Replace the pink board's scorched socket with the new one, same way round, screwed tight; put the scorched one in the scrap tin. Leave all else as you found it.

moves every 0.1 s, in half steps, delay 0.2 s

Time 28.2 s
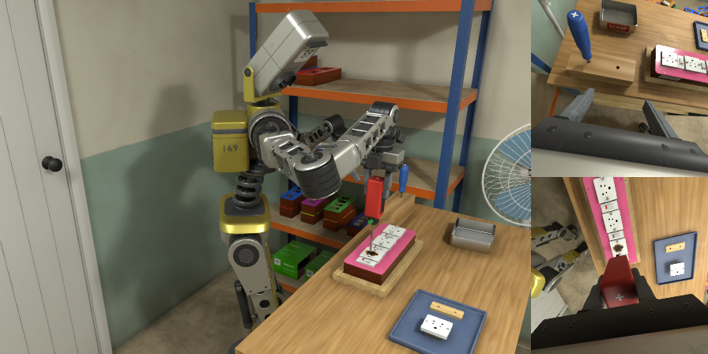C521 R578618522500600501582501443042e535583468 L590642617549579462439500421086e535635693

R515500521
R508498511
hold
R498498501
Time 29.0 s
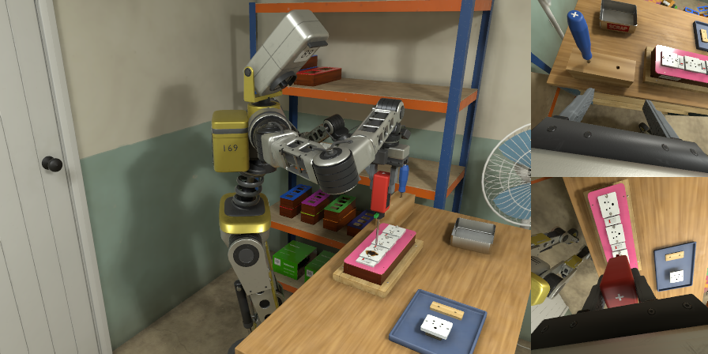C521 R582618528500600501582500443042e541583471 L590643617549579462439500421086e535635693

R500506497
R500508497
R499508498
R500506500
R500504500
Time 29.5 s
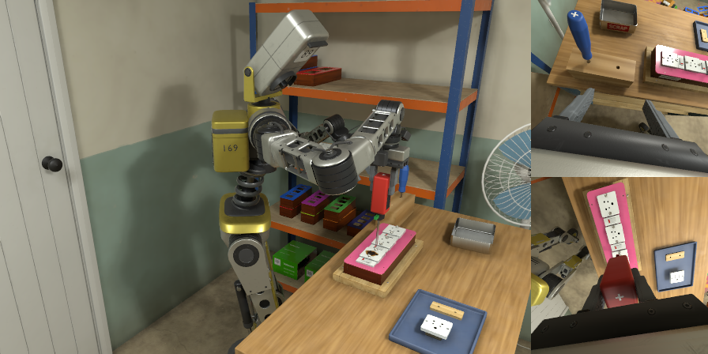C521 R582620527500600501582501443042e541583471 L590643617549579462439500421086e535635693

R500506500
R500506500
R500506500
R500506500
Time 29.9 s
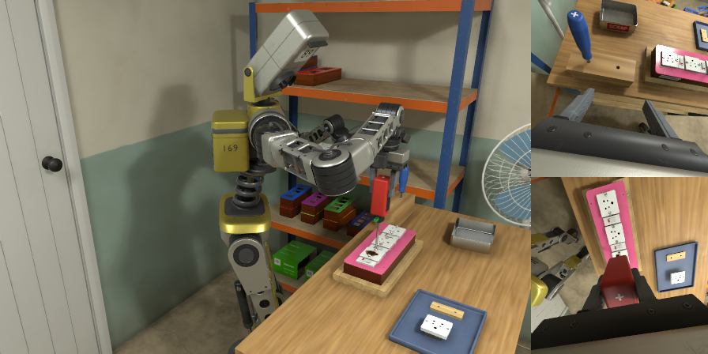C521 R582621527500600501582501443042e541584471 L590643617549579462439500421086e535635693

R500508500
R500510500
R500512500
hold
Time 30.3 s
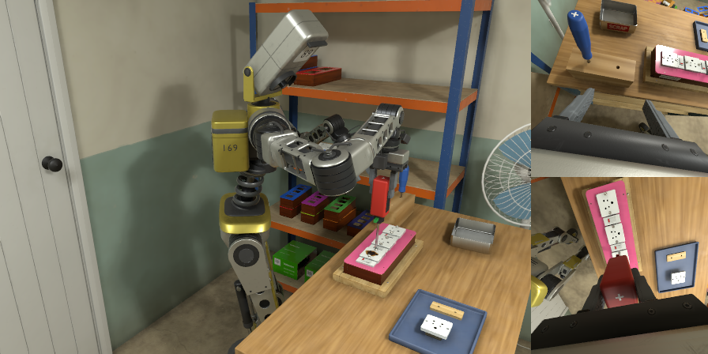C521 R582621527500600501582501443042e541584471 L590642617549579462439500421086e535635693

hold
hold
hold
hold
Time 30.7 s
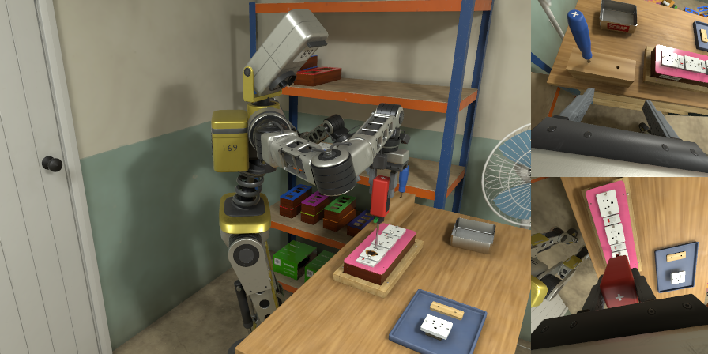C521 R582621527500600500582500443042e541584471 L590643617549579462439500421086e535635693

R500512500
hold
R500512500
hold
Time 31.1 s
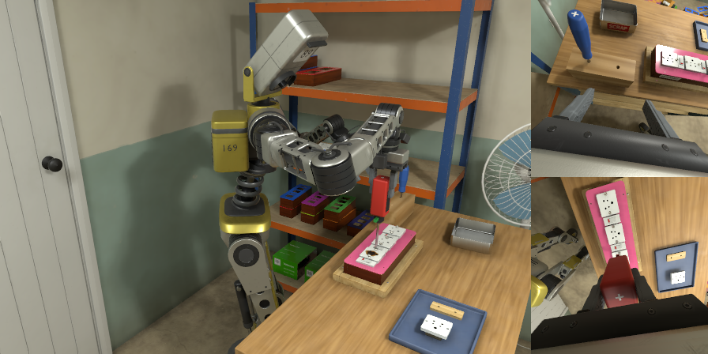C521 R582621527500600500582500443042e541584471 L590643617549579462439500421086e535635693

R502512499
hold
hold
hold
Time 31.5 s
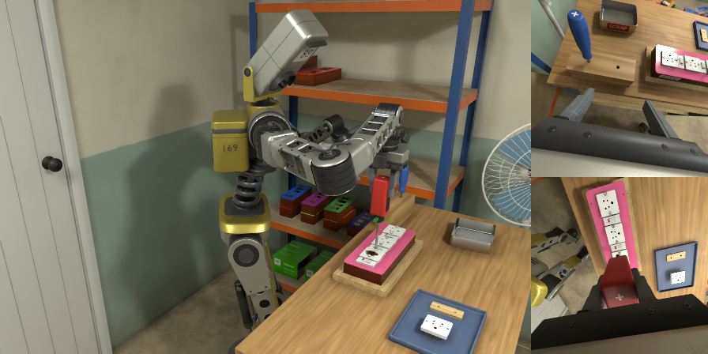C521 R582621527500600500582500443042e541584471 L590643617549579462439500421086e535635693

hold
R500512500
hold
hold
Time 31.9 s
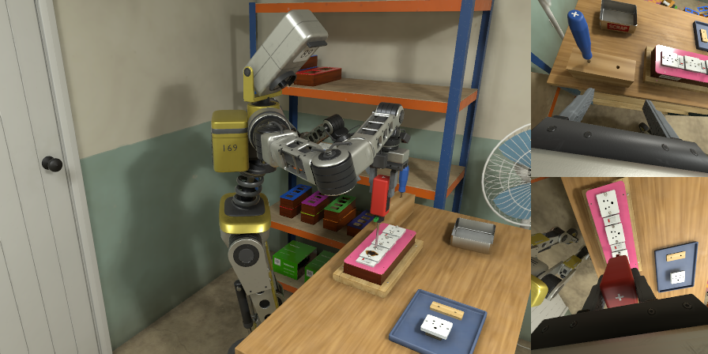C521 R582621527500600500582500443042e541584471 L590642617549579462439500421086e535635693

hold
R502512499
hold
hold
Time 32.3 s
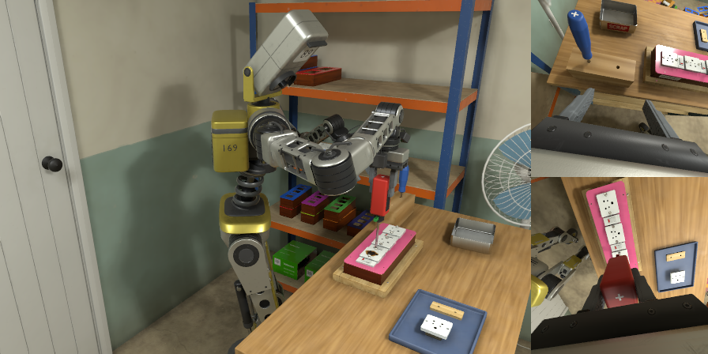C521 R582620528500600500582500443042e541584471 L590642617549579462439500421086e535635693

R500512500
hold
hold
hold
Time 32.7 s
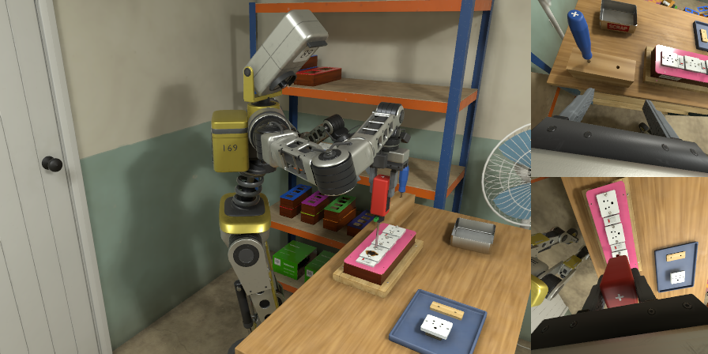C521 R582621527500600500582500443042e541584471 L590643617549579462439500421086e535635693

R499512498500500500500
hold
hold
hold
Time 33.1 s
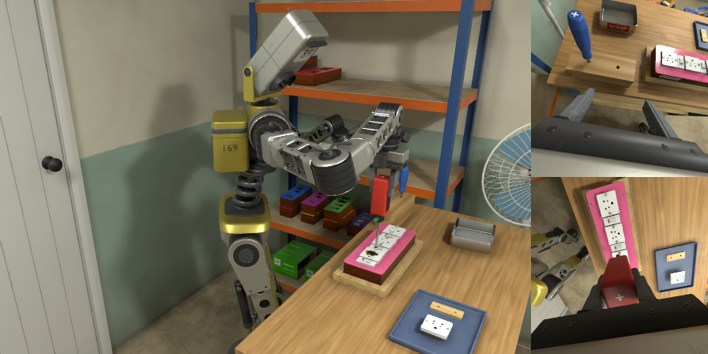C521 R582621527500600500582500443042e541584471 L590642617549579462439500421086e535635693

hold
hold
R500496500
R501478502500502500500
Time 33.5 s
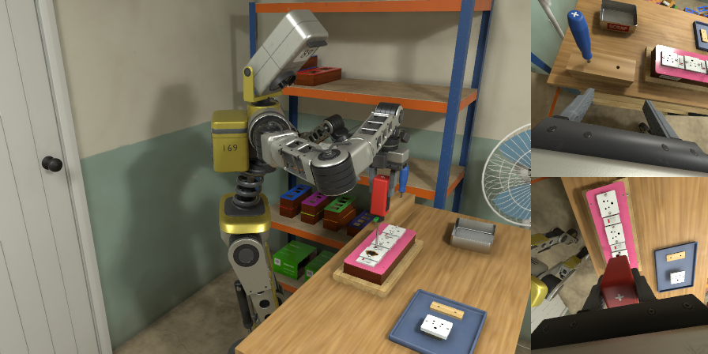C521 R582621527500600500582500443042e541584471 L590642617549579462439500421086e535635693

R506460515500510500500
R513454535500520500500
R524468564500536500500
R535486586500550500500
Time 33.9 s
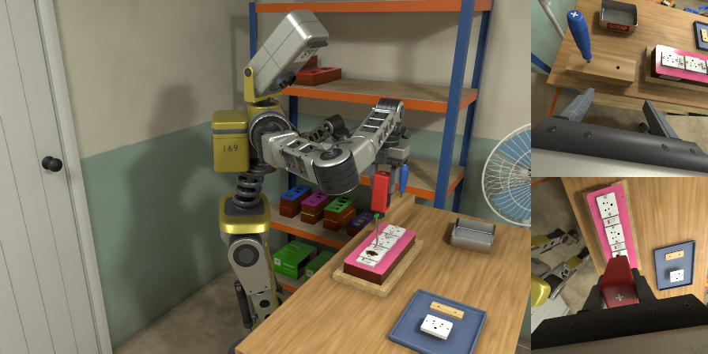C521 R583615529500600501579500439042e545582473 L590642617549579462439500421086e535635693

R538494596500558500500
R539494598499558498500
R538494596499558498500e562462576
R538494596500558500500e552452578
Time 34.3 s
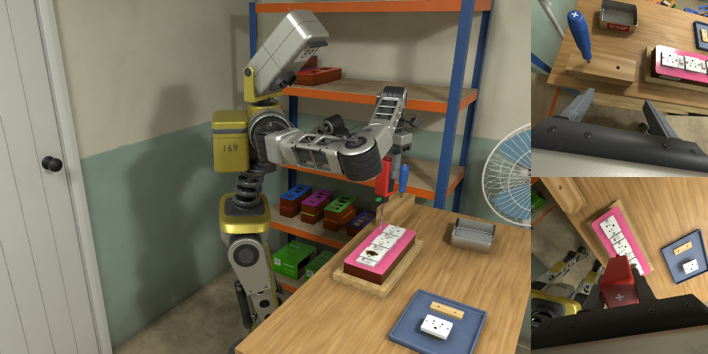C521 R590612547500600500552500414042e562578487 L590643617549579462439500421086e535635693

R538492596502560499500
R539494598502558499500
R539494598500558500500
R538494596500558500500
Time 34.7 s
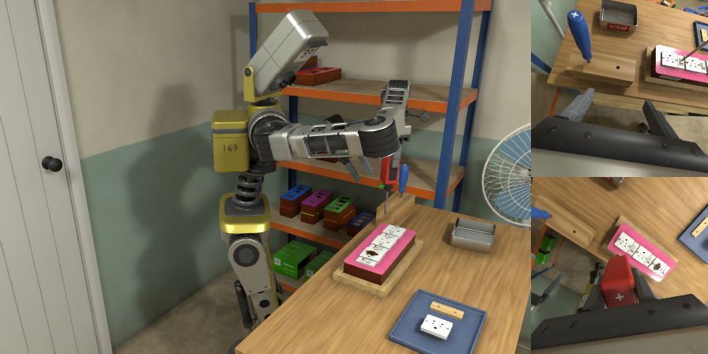C521 R598611568500600500511500401042e573571505 L590643617549579462439500421086e535635693

R538492596499558498500
R538492593500556497500
R534494584502550499500
R528494569502544499500
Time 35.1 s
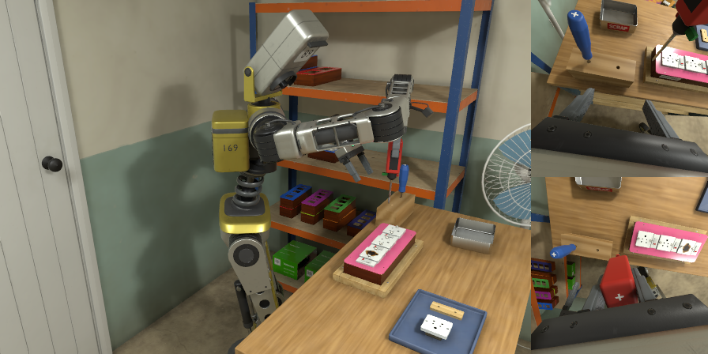C521 R607610589499600499470499405042e579568526 L590643617549579462439500421086e535635693

R521496549500532500500
R515496531499520498500
R508498514
R502496503502502499500
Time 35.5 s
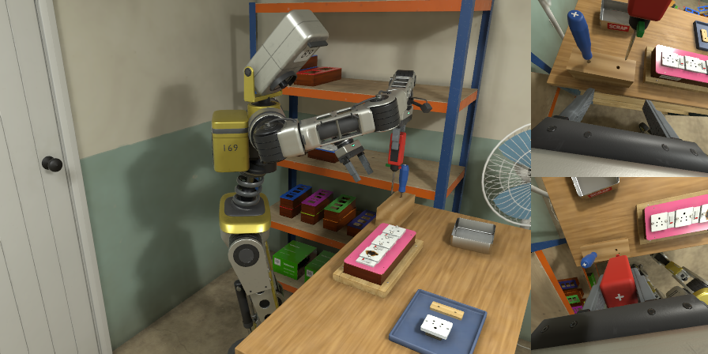C521 R612610602499600499444499417042e580567540 L590643617549579462439500421086e535635693

L500500500
R499498498
hold
hold
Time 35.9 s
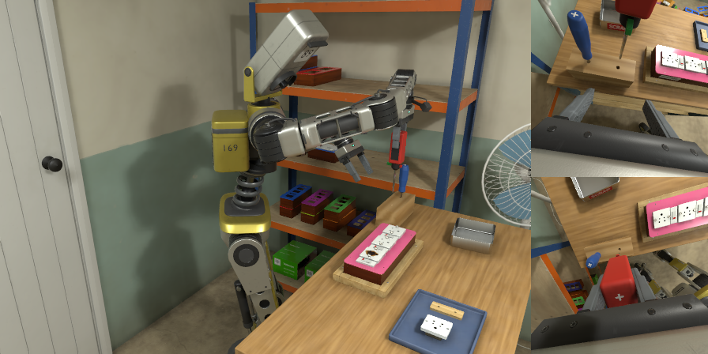C521 R613610603500600500442500418042e580567540 L590643617549579462439500421086e535635693

hold
R502520499
R503540498
R500552497
R499550498
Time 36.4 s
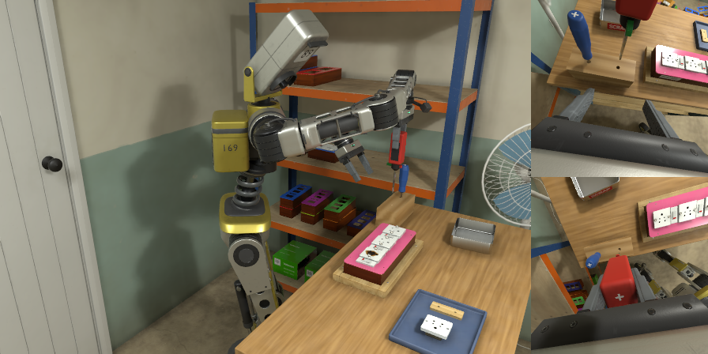C521 R613613603500600500442500418042e581569539 L590643617549579462439500421086e535635693

R500552500
R500554500
R500558500
R502574499
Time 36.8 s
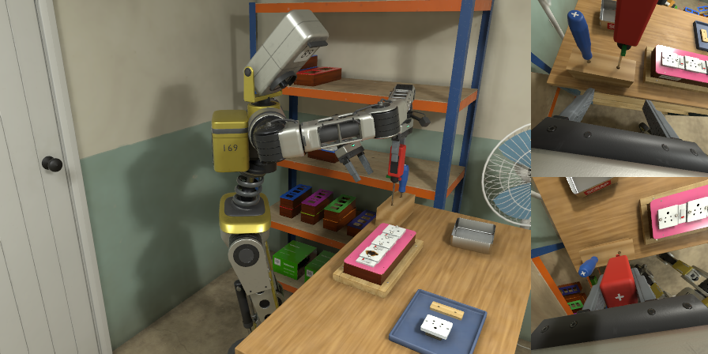C521 R613624603500600500442500418042e582574538 L590643617549579462439500421086e535635693

R502586499498500501500
R502542499
R497510500
hold
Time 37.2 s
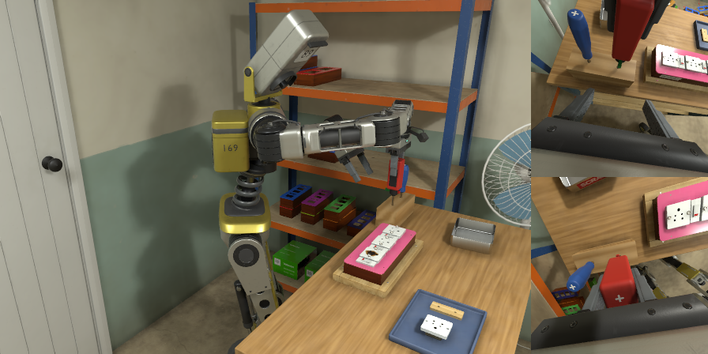C521 R613636603499600500442499419042e582580537 L591643617549579462439500421086e535635693

hold
R500498500
R500500500500500500524
R500500500
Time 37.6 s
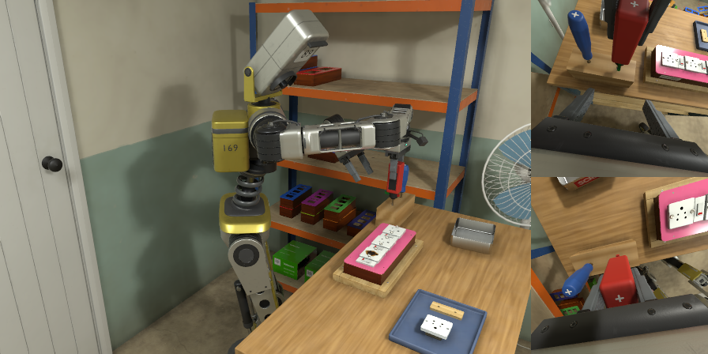C521 R613637603500600500442500419042e582580537 L590643617549579462439500421086e535635693

hold
hold
R500496500
R500472500
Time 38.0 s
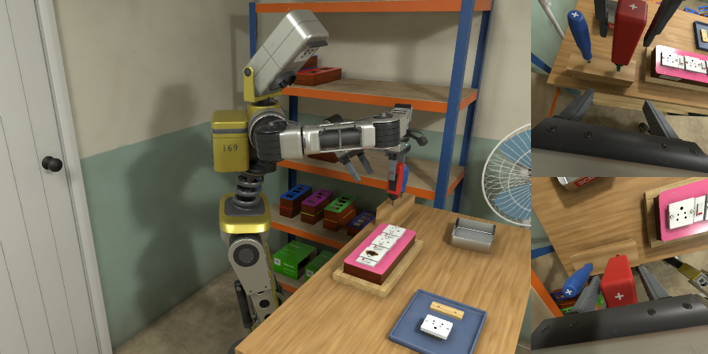C521 R613637603500600500442500419066e582580538 L590643617549579462439500421086e535635693

R499444498
R498418497500498500500
R495408489500494500497
R484436467500482500500
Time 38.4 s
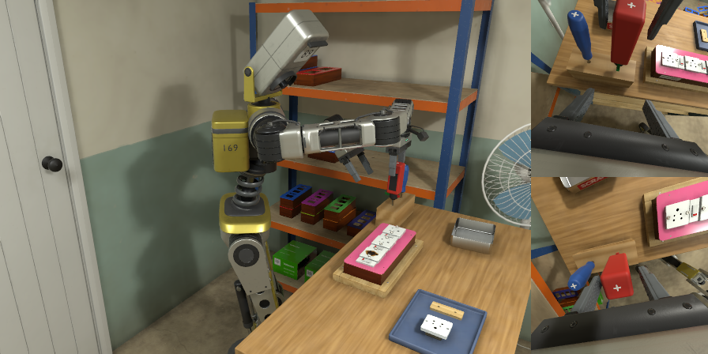C521 R613629603500600500442500419066e582575537 L590643617549579462439500421086e535635693

R474476444500470500500
R471498430498464501500
R470500428498462501497
R468502429500462500500
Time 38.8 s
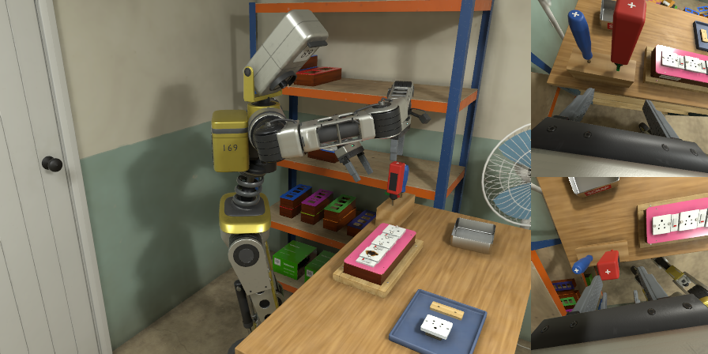C521 R609618594501600500455500410063e580571526 L590643617549579462439500421086e535635693

R469508431501462502497
R471514432500464503500
R471518432498464501496
R470524435500462500500
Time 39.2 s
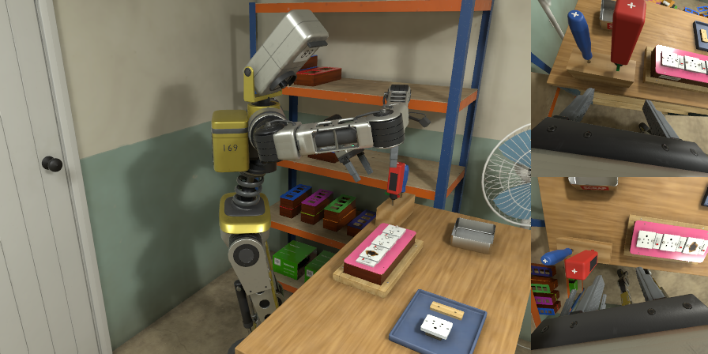C521 R603619579500600500482500402057e576573510 L590643617549579462439500421086e535635693

R471530437500462500495e469514436
R473534436498464501500
R473534436498464501495
R471534437500462500500
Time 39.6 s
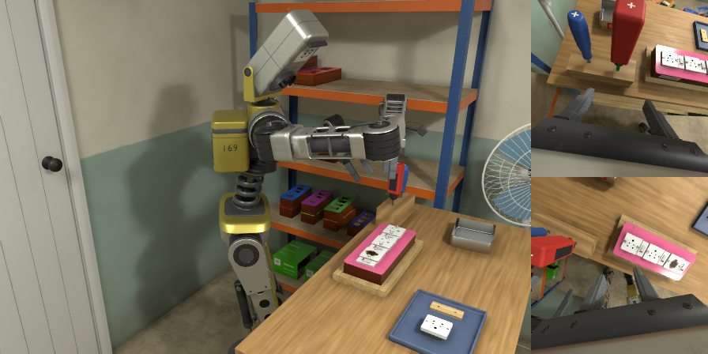C521 R596624565501600500510500400048e569577497 L590643617549579462439500421086e535635693

R471534437500462500496
R471534437498464501500
R473534436498464501495
R473534436500462500500
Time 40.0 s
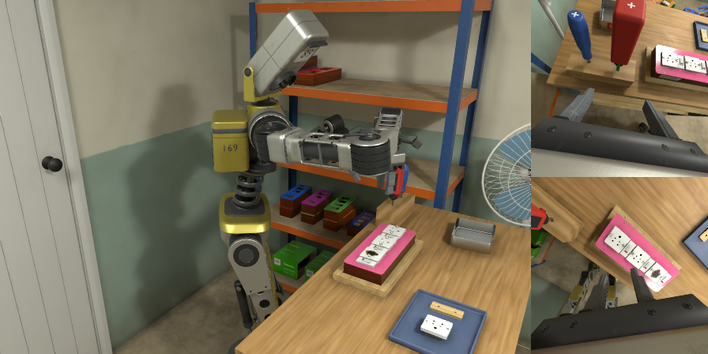C521 R590632552501600500537500407039e560582484 L590643617549579462439500421086e535635693

R471536437500462500496
R471534437498462501500
R473534438498464501495
R473534436500464500500
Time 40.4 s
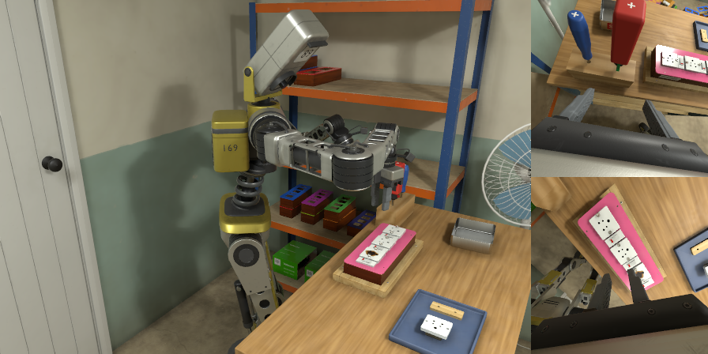C521 R584639538501600500561499421030e547585474 L590643617549579462439500421086e535635693

R471538437501464502500
R474544440500474500500
R478548449500484500500
R483540463
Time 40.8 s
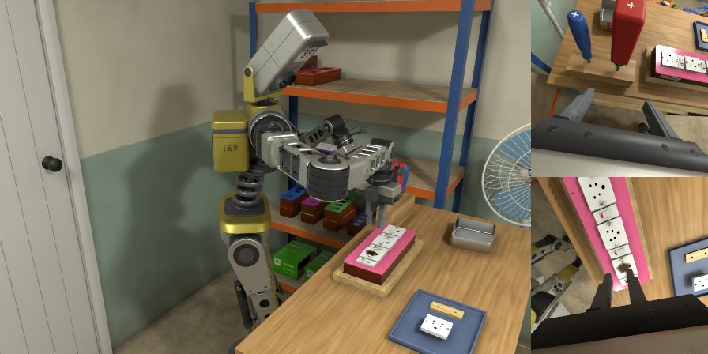C521 R578647525500600500579500439025e532588467 L590643617549579462439500421086e535635693

R490528475
R496514488
hold
hold
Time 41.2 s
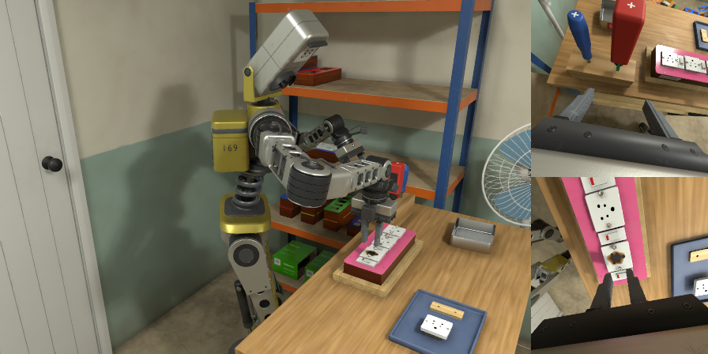C521 R575655518500600500582500443025e526588465 L590643617549579462439500421086e535635693

hold
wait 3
R501514502500500500495
R500528503
R498534501498500501500
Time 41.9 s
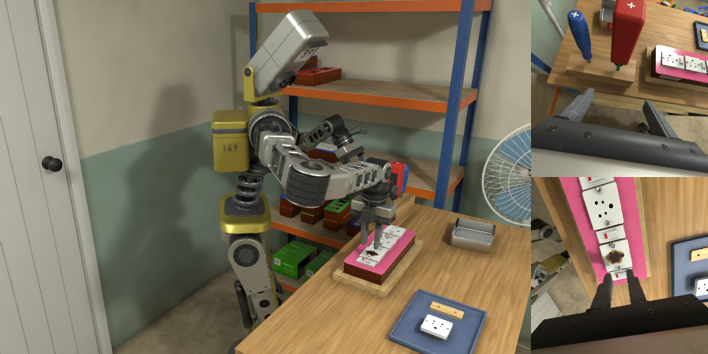C521 R575655518500600500582500443025e526589466 L590643617549579462439500421086e535635693

R500530500
R500524500
R500518500
R500510500
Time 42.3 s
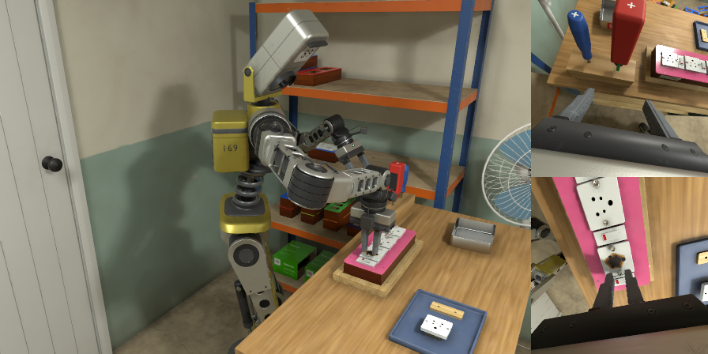C521 R575662518500600499582500442020e528590466 L590643617549579462439500421086e535635693

hold
hold
R500500500500500500496
hold
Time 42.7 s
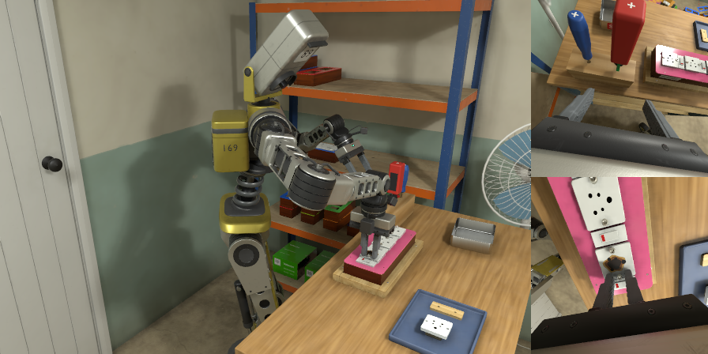C521 R575664518500600499582500443020e528590466 L590643617549579462439500421086e535635693

R500500500500500500496
hold
R500500500500500500497
hold
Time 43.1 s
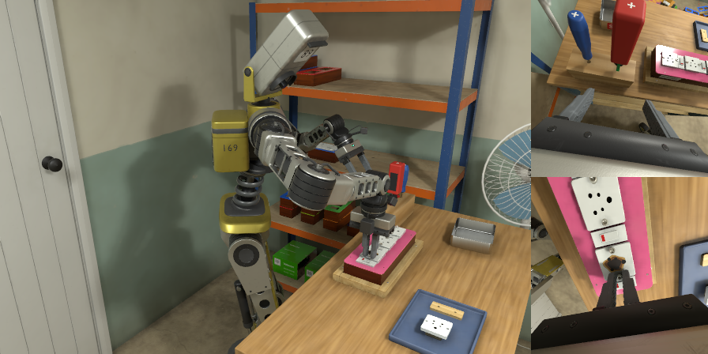C521 R575664518500600499582500442012e528590466 L590643617549579462439500421086e535635693

R500500500500500500497
hold
hold
hold
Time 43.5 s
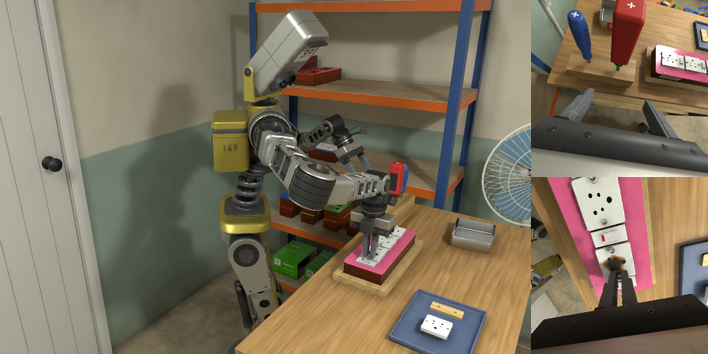C521 R575664518500600499582500442008e528590466 L590643617549579462439500421086e535635693

R500496500
R500492500
R500486500
R500482500
R500470497
R503460488
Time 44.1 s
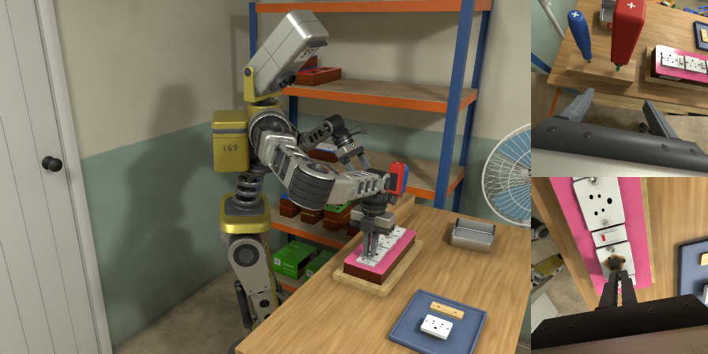C521 R575661518500600499582500442008e528590466 L590643617549579462439500421086e535635693

R516470454
R528488420
R537500401
R537502399
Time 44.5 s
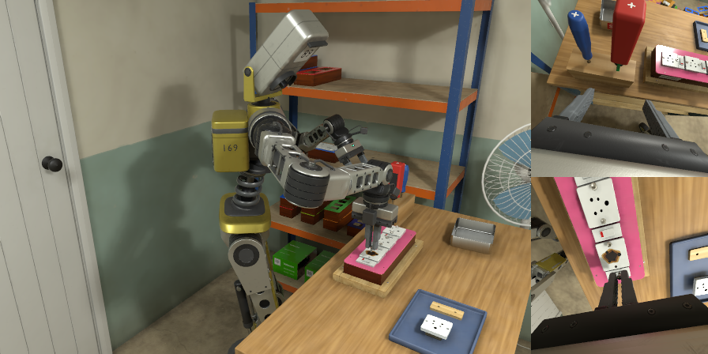C521 R577655511500600499582500442008e522588465 L590643617549579462439500421086e535635693

R536502397
R535504398
R535504398
R538504399
